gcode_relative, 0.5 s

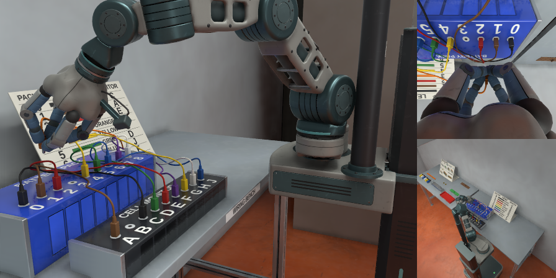R 442 588 206, 64 8 -77, 47 75 47, 5, tips 0 -7 156, 10 0 157, 0 17 154, -17 0 155. Base. Camera -119 1043 360, 45 -87 -23, -89 -46 -1

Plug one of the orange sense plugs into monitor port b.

G91 G1 X-0.2 Y0.8 Z0.7 A0.0 B0.0 C0.0 S0.0
